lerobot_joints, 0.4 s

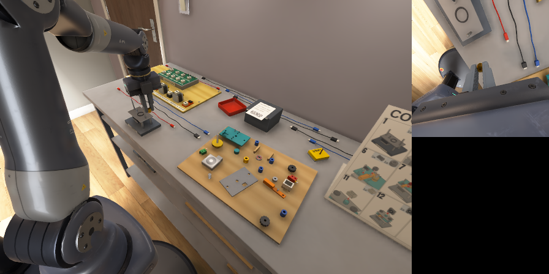R joints -29 28 83 0 70 -42, 450 218 141, -1 0 -100, 94 -33 -1, 12. Torso joints 438. Base. Camera 99 -297 522, 60 44 -67, 59 -81 0
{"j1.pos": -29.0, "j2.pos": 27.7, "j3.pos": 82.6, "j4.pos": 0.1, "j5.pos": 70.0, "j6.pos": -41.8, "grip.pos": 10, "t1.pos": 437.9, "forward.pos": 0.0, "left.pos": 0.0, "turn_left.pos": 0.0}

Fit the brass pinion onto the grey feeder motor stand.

{"j1.pos": -37.1, "j2.pos": 36.1, "j3.pos": 66.2, "j4.pos": 0.3, "j5.pos": 77.8, "j6.pos": -33.8, "grip.pos": 0, "t1.pos": 437.9, "forward.pos": 0.0, "left.pos": -0.1, "turn_left.pos": 0.0}
